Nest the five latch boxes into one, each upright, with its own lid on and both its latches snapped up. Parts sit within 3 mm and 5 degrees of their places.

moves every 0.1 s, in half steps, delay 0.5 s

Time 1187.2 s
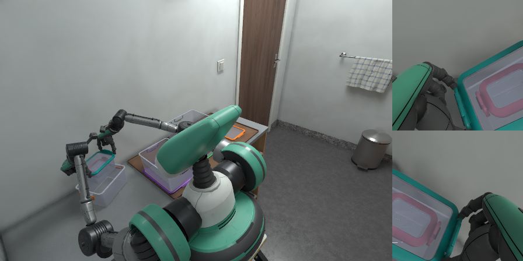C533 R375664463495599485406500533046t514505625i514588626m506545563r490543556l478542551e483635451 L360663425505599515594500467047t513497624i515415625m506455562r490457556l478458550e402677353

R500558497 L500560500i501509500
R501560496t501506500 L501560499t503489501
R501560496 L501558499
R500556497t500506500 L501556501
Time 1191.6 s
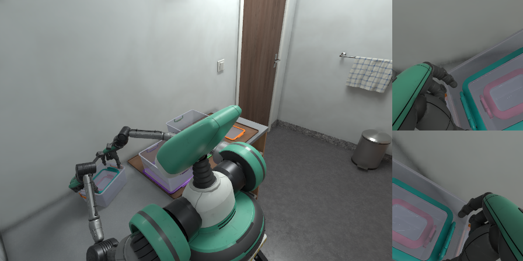C533 R374686463495599485405500531052t514501625i515593625m506544564r490542557l478541552e484645453 L360685423504599515595500470052t514500625i514409625m506455562r490457556l478458550e407689346

Rm500500501r500500502l500500502 Li501499500m500500504r500500502
Ll501501503
R501498499r500500501 L500496500m500500501r500500502
R501488499 L500488500r500500502l500500501
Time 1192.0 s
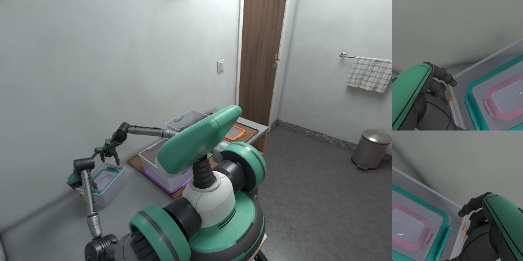C533 R374683463495599485405500531054t515500625i515594625m506544572r490541563l479540557e484643453 L360682424505599515595500470054t514500625i514406625m506456569r490459562l478460556e406688347

R500474500 L500476500
R500456500 L501456499
R501440499 L501438499
R503432500 L500432500
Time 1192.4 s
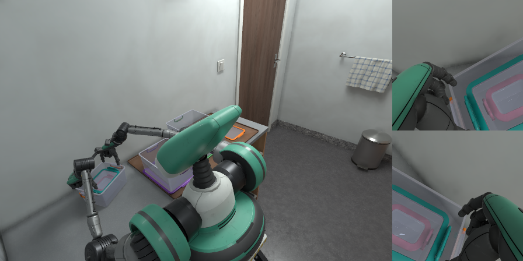C533 R374683463495599485405500531055t515499625i515594625m506544574r490540565l478539559e484643453 L360682424505599515595500470055t515501625i515405625m506457574r490459564l479461559e406688347

R501434499 L500434500
R501450499 L500448500
R500466500 L500466500
R500482500e496484493 L500484500
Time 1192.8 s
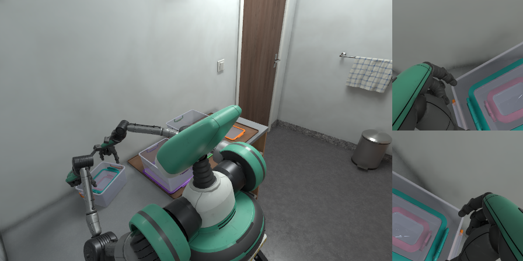C533 R374676463495599485405500531055t515499625i515594625m506544574r490540566l478539559e483640452 L360676424505599515595500470055t515501625i515405625m506456574r490460566l479461559e404684350

Re500488497
hold
hold
hold
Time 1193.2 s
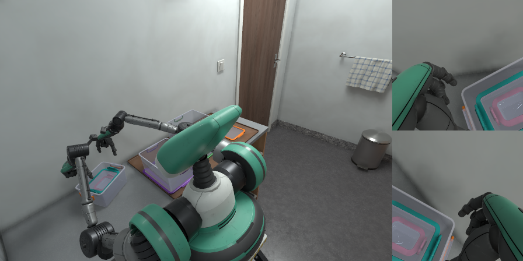C533 R374664463495599485405500531055t515499625i515594625m506544574r490540566l478539559e482634449 L360663424505599515595500470055t515501625i515405625m506456574r490460566l479461559e402677354

B500497500
B499492500
B498487500
B498481500
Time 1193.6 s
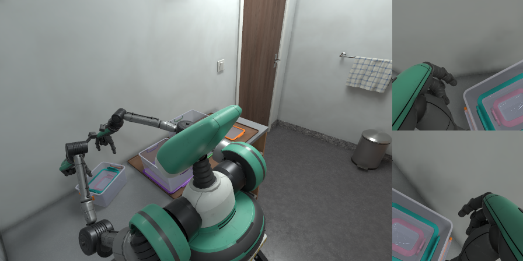C533 R374663463495599485405500531055t515499625i515594625m506544574r490540566l478539559e482633449 L360662424505599515595500470055t515501625i515405625m506456574r490460566l479461559e402677354

B497476500
B496470500
B496466500
B496461500
B495456500
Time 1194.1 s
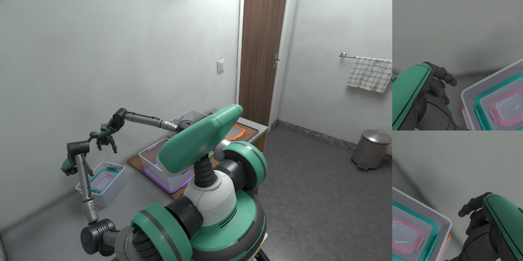C533 R377663465495599485405500531055t515499625i515594625m506544574r490540566l478539559e486633452 L363662426505599515595500470055t515501625i515405625m506456574r490460566l479461559e406677357

B494452500
B494448500
B493445499
B493441499
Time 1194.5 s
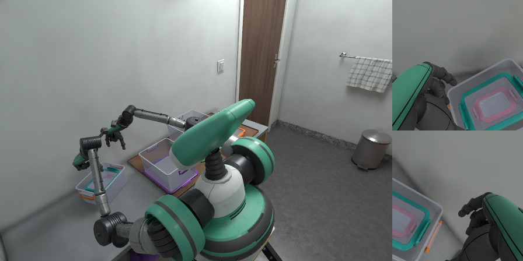C533 R387663473495599485405500531055t515499625i515594625m506544574r490540566l478539559e497633461 L374662434505599515595500470055t515501625i515405625m506456574r490460566l479461559e417677366

B493439500
B493436500
B492435500
B492433500
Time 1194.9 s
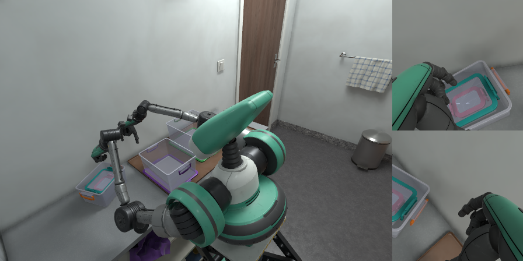C533 R404663487495599485405500531055t515499625i515594625m506544574r490540566l478539559e514633475 L390662447505599515595500470055t515501625i515405625m506456574r490460566l479461559e434677380

B492432500
B492431499
B491431499
B492432500
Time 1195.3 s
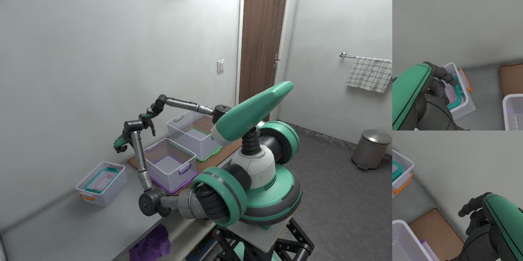C533 R425663504495599485405500531055t515499625i515594625m506544574r490540566l478539559e535633492 L411662464505599515595500469055t515501625i515405625m506456574r490460566l479461559e455677397

B492433500
B492434500
B492435500
B493437500
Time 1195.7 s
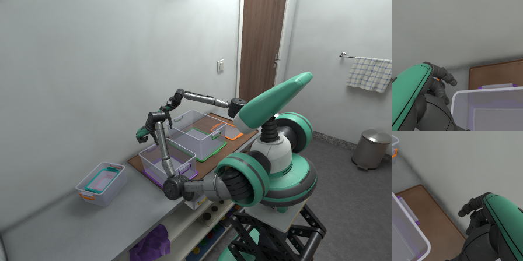C533 R448663522495599485405500531055t515499625i515594625m506544574r490540566l478539559e558633510 L434662483505599515595500469055t515501625i515405625m506456574r490460566l479461559e478677415

B493440500
B493443500
B494447500
B494451499
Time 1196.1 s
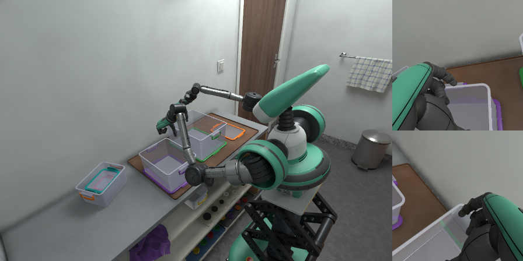C533 R471663540495599485405500531055t515499625i515594625m506544574r490540566l478539559e581633528 L456662501505599515595500469055t515501625i515405625m506456574r490460566l479461559e501677433

B494455499
B495459500
B496463500
B496468500
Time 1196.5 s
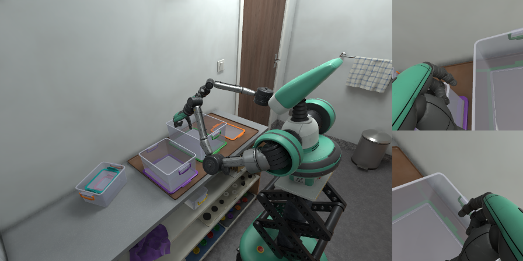C533 R491663556495599485405500531055t515499625i515594625m506544574r490540566l478539559e600633543 L477662517505599515595500469055t515501625i515405625m506456574r490460566l479461559e520677449

B497473500
B498479500
B498484500
B498490500
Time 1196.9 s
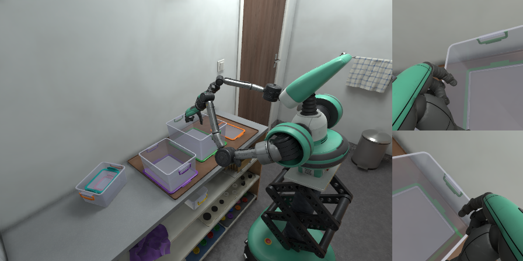C533 R506663568495599485405500531055t515499625i515594625m506544574r490540566l478539559e614633554 L492662529505599515595500469055t515501625i515405625m506456574r490460566l479461559e534677460

B499495500
hold
hold
hold
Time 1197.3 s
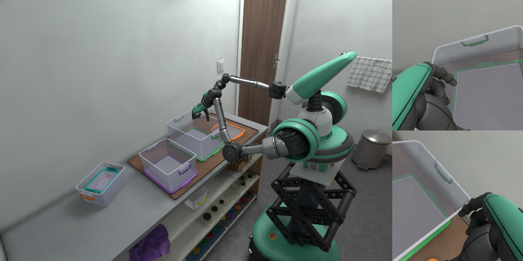C533 R514663575495599485405500531055t515499625i515594625m506544574r490540566l478539559e622633560 L500662536505599515595500469055t515501625i515405625m506456574r490460566l479461559e542677466

hold
hold
R510498501 L507498504500504500500t500496500i500505500
R517498503501502501500 L513498510500510500500t500491500i500511500
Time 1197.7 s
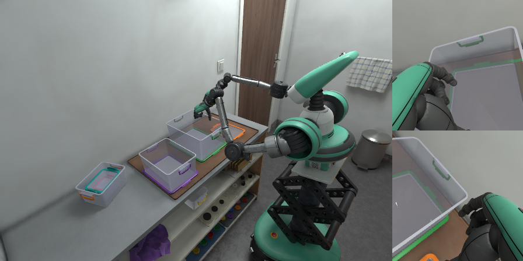C533 R516663576495599485405500531055t515499625i515594625m506544574r490540566l478539559e623633561 L501662536505599515595500469055t515501625i515405625m506456574r490460566l479461559e543677467

R532496507503504500500 L521496519499516501500t500489500i500513500
R547496510503504500500 L531494526499522504500t500489500i500512500
R564494513503504500500 L541492533499530504500t500490500i500512500
R576494515503506500500 L546492538499536504500t500490500i500512500
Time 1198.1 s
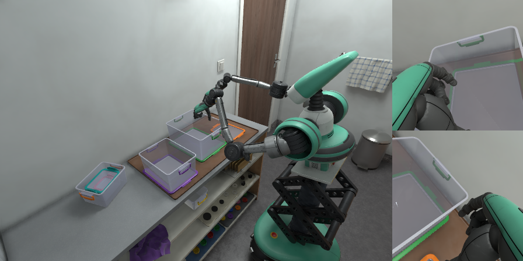C533 R516663576495599485405500531055t515499625i515594625m506544574r490540566l478539559e624633562 L501662537505599515595500469055t515501625i515405625m506456574r490460566l479461559e543677467

R583492516504506501500 L548492540499538504500t500491500i500512500
R586492516504506501500e586494550 L548492540499536501500t500491500i500512500
R589492516503506500500 L549494538499536501500t500490500i500507500
R589492516504508499500 L549496538499538504500t500489500i500505500
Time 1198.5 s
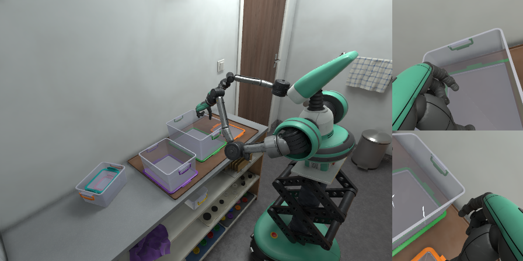C533 R523662577494599487406498533055t515499625i515594625m506544574r490540566l478539559e635634573 L506662541505599513590501456036t515489625i515420625m506456574r490460566l479461559e544677469

R588492517504508499500 L548496540499538504500t500498499i500503499
R586492516503506500500 L549498541500538503500t501495498i501509498m500500498r500500498l500499499e503486511
R588494517503506500500 L548500540500536503500t500497500i500502500m500499500r499500500l500500501e496482504
R588494517506506500500 L548500540500536503500t500496500i500501500m500500499l500499500e497482508
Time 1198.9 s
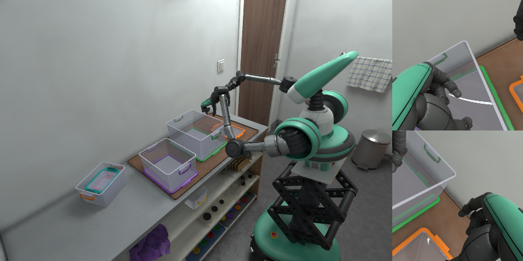C533 R541661581492599491407496538055t515499625i515594625m506544574r490540566l478539559e653633585 L517660549506599510575502434018t515478625i515434626m506457574r490460566l479461559e545676473

R586494516506508500500 L548502540497536503500t500494499i500503499m500500498r500500498l500500498e496480510
R586492516504508499500 L548506540497536503500t500499500i500498500m500500501r500500501l501500500e499482510
R588492517503506500500 L545520537500534503500t500498500i500501500m500500501r501500500e501494507
R588492517503506500500 L545538534500534503500t499502501i499496501r500500502l500500502e500502500
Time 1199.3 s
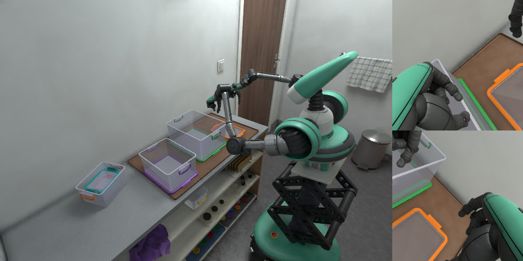C533 R559660584491599494410494543055t515499625i515594625m506544574r490540566l478539559e671634589 L527660558505600507553503415007t515471624i516441624m506456573r490459565l479461559e546673476

R586494516504506499500 L542560531500532503500t500499500i500501500r500501500l499500500e504514496
R585494517506506500500 L538574530500530503500t500501501i500498501r500500501l499500500
R585494517506508500500 L537588529499528501500t500501500l501500500
R586496516503508500500 L537594529499526501500l501500500e509526494
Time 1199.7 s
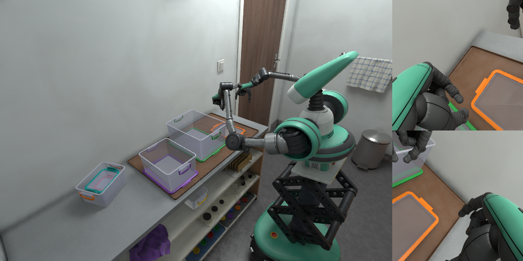C533 R578659588490599499412492547055t515499625i515594625m506544574r490540566l478539559e689635590 L537661566504600504529502404002t515466624i516442624m506456573r490460565l479461559e546669478

R583494516503506500500 L535596530500526503500e507522493
R579494515503506500500 L532594527500526503500e514524500
R566494513504506499500 L532582524500524500500
R554496509503504500500 L525568520501520501500
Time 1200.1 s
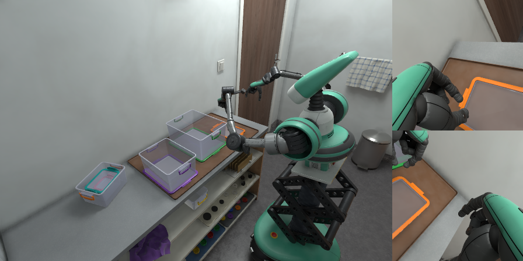C533 R596658592489599503415489551055t515499625i515594625m506544574r490540566l478539559e707637586 L546675573502600502506502400004t515467624i516440625m506456574r490460566l478461559e548674478

R537498506 L518550516500514503500
R524498504501502499500 L511532509499510501500
R511498503 L507514504
hold
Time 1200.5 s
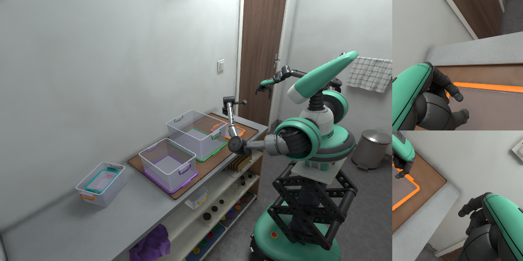C533 R613657596488599506418487555055t515499625i515594625m506544574r490540566l478539559e722640578 L553695579501600500486500401005t515468624i516439626m506456574r490460567l479461560e551679478

R500500500
hold
hold
hold
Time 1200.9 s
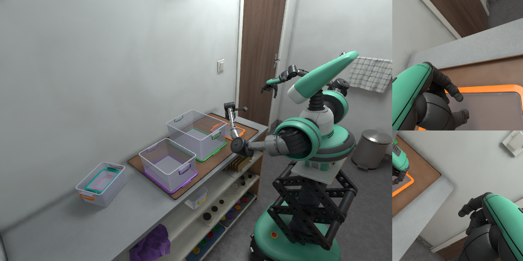C533 R620656597488599508419486556055t515499625i515594625m506544574r490540566l478539559e726641575 L557704582500600499476499403005t515468624i516439626m506456574r490460567l479461560e553681480

L497504503
L496510504
L497518506503500500500
L497526506503498500500
L497528506
L501522504
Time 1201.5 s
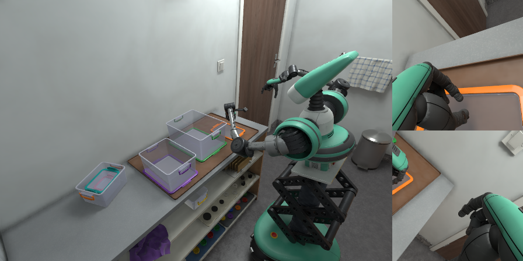C533 R620656597489599508419486557055t515499625i515594625m506544574r490540566l478539559e726641575 L556705583500600500477500403005t515468624i516439626m506456574r490460567l479461560e554681480

L503514503
L501510501i499499500
L500512500t500499500
hold
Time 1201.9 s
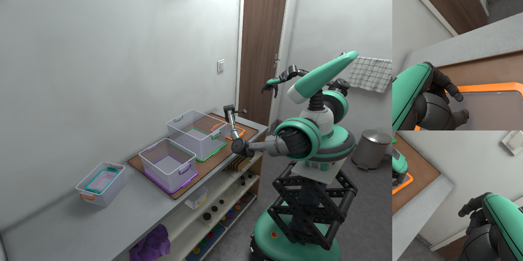C533 R620656597489599508419486557055t515499625i515594625m506544574r490540566l478539559e726641575 L556710584500600501477501403005t515468624i516439626m506456574r490460567l479461560e555682480

hold
L503508503
L507504507
L511498511t501498500
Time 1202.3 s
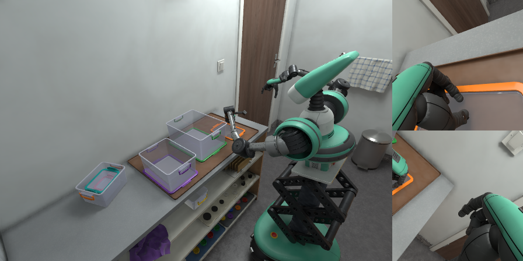C533 R621656597489599508419486556055t515499625i515594625m506544574r490540566l478539559e726641575 L556710584500600501477501403005t514468624i516440625m506456574r490460567l479461560e555682480

L513492513i500498500
L508476509
L503464503i500499500
L500466500t500501500i500501500
L500474500i500501500
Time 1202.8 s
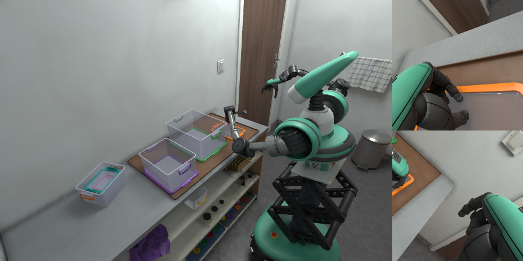C533 R620656597489599508419486557055t515499625i515594625m506544574r490540566l478539559e726641575 L557710586500600500477500403005t514468624i515439625m506456574r490460567l479461560e556682481

L500486500
hold
hold
hold
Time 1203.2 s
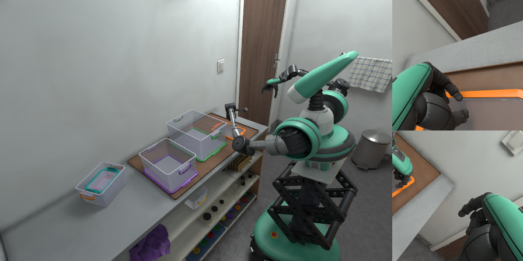C533 R620656597489599508419486557055t515499625i515594625m506544574r490540566l478539559e726641575 L558705587500600501477501403004t515467624i516438625m506456574r490460567l479461560e556680483

hold
L500500497
hold
L499500499
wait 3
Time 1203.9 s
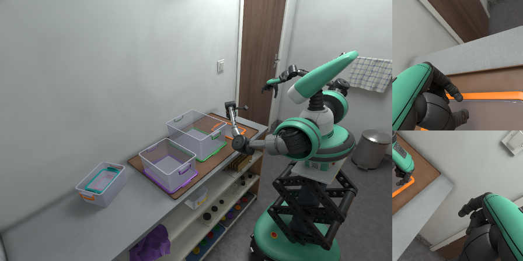C533 R620656597489599508419486557055t515499625i515594625m506544574r490540566l478539559e726641575 L558703587500600501477501403005t515468624i516439625m506456574r490460567l479461560e555679483

Lt500505501i499493501
Lt500518503i499484503
Lt500529502i498467501
Lt500538498i499465498
Lt501529496i501480498
Lt500518496i501485496
Lt500507498
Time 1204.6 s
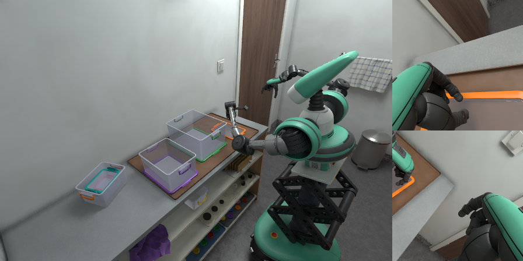C533 R620656597489599508419486557055t515499625i515594625m506544574r490540566l478539559e726641575 L558703587500600501477501403009t515470625i515436626m506456574r490460567l479461560e555679483

hold
hold
hold
hold
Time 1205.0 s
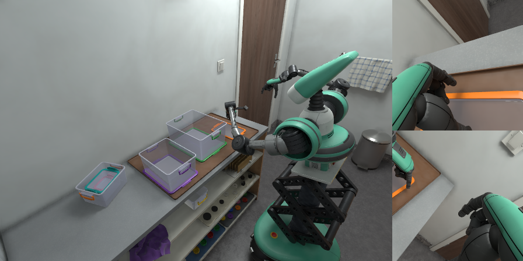C533 R620656597489599508419486557055t515499625i515594625m506544574r490540566l478539559e726641575 L558703587500600501477501403064t515508624i515401626m506456574r490460567l479461560e555679483

hold
Ri500501500
Rt500497500i500505500
Rt500493499i500508499
Rt501490498i501509498
Ri501507498
Rt500495499
hold
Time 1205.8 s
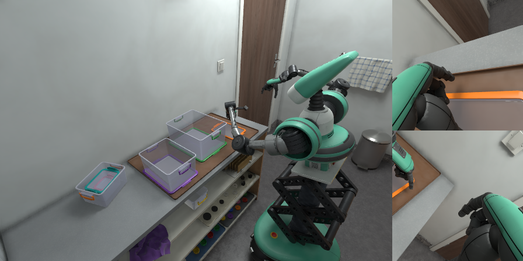C533 R620656597489599508419486557057t515498625i514596625m506544574r490540566l478539559e726641575 L558703587500600501477501403072t515512623i515394623m506456574r490460567l479461560e555679483

Rt500499500
hold
hold
hold
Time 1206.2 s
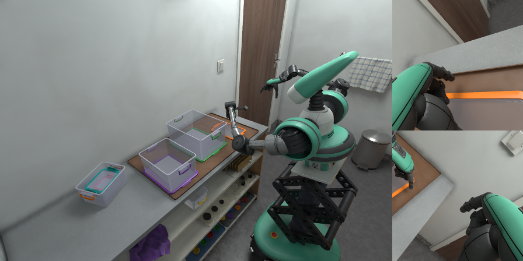C533 R620656597489599508419486557072t515488623i515606623m506544574r490540566l478539559e726641575 L558703587500600501477501403072t515512623i515394623m506456574r490460567l479461560e555679483

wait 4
R490504499t500506502i500494502 L501500496500498500500t500494502i500506502
R476512498500498500500t500512501i500486502 L503500492500494500500t500488501i500514502
R455524500499496499500t500515501i500482497 L504502487500486500500t500485500i500518497
R438536500499494499500t500512499i500486495 L506502483500482500500t500488499i500513495
R421546500499492496500t500509494i500489487 L507504476500476500500t500492494i500511487
R411552498499492496500t500510488i501489486 L509504472499472499500t500490488i501511485
R405554498500492497500t501511484i501490489e418494536 L510504470499468499500t501489484i501511488
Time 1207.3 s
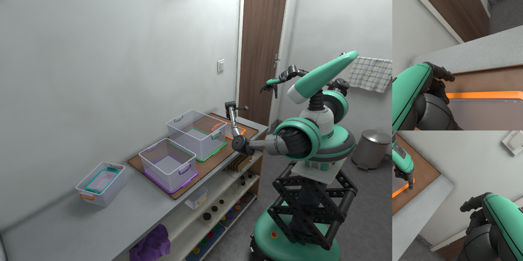C533 R618657597489599508418486556064t515493624i515600625m506544574r490540566l478539559e725641576 L558703586500600501479501402064t515507624i515400625m506456574r490460567l479461560e555680482

R404554499499492499500t501509487i501492494e415496531 L512504469500468500500t501490487i501508494
R404552499499492499500t501507492i500498498 L512504466499468501500i501502499
R405554498500492497500t500503497i500497499 L511506469497468500500i500502500
R405554498500492497500t500504499i500499500 L511504469499468499500t500496499
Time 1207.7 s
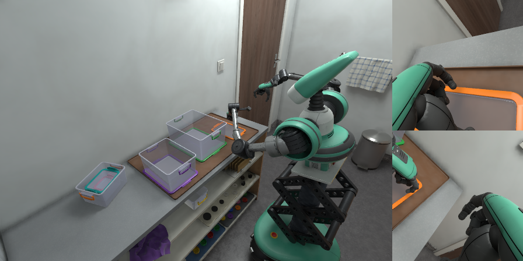C533 R603667597491599506415490552038t515508620i516580613m506544574r490540566l478539559e711641584 L560704581500600501496501400039t515492619i515420613m506456574r490460567l479461560e554684477

R404554499499492499500t499501500i500498500 L511506469499468499500t500498500i500502500r500500499
R404554499499492499500t500501500 L510504468499468501500i500501500e501512487
R405556501500492497500i500499500 L510506468499468501500i500501500e503510489
R405554501500492497500t501503499i501496499m500500498r500500498l501500499 L511506469500468500500t500497499i500504499m500500498r500500498l500500499e507512490
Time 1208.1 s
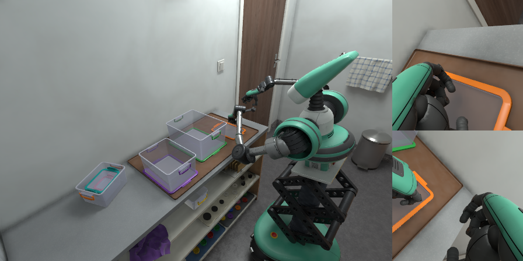C533 R582678596494600504412492547025t517518606i516574607m506544574r490540566l478539559e692641590 L562705575500600501521501402026t516482607i517426607m506456574r490460567l479461560e554689472

R404554499499490499500t500499500i500500501m500500501r500500501l501500500 L511508469499468499500t500501500i500501500m500501500r499500500l500500501
R405554498499490499500t500502500i500498500m500500499r500500499 L511508469497468500500t501499500i500499500m500500501r500500501l500500501
R407554499499492499500t500500501i499503501m500500501r500500501 L510508470497470500500r500500501l500500501
R417548501499494499500i500502500 L509506475499474501500
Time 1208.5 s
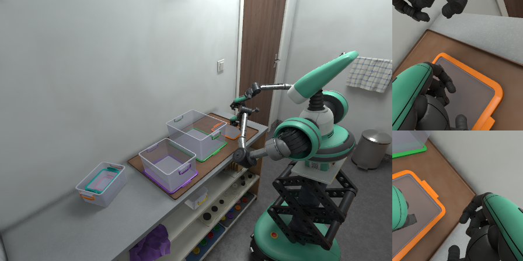C533 R562690596496600502409496541023t516520606i517572607m506544574r490540566l478539559e672645590 L564706568500600501543501410023t516480606i517428607m506456574r490460566l479461559e555692469

R429538500500494500500m500500501 L507506479500478500500
R449526500501496499500 L507504484500484500500
R467516501 L504502490499490501500
R484508501
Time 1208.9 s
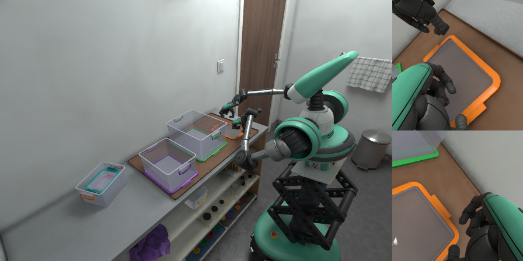C533 R542702596499600500406499535021t516521606i517570608m506544573r490540565l479539559e651650584 L566708561500600501563501423022t517479606i517428607m506456574r490460566l479461560e558695467

R496502501
hold
hold
hold
